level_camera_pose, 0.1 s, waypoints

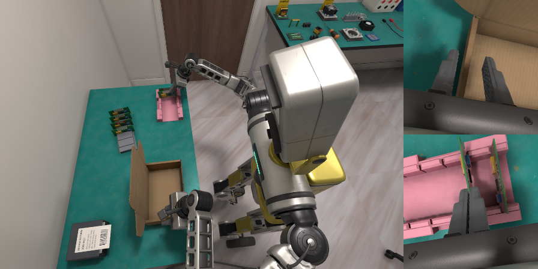R -130 812 757, -50 86 -7, -15 0 99, 0. L -101 773 115, -57 82 -8, -14 0 99, 32. Base. Camera 894, 3 86 51, 100 -4 0
R467703439450586493485500599000 L475693279443582492486500599032 B500500500

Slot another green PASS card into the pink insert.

R468709439444583492485500599000 L475693279443581492486500599032
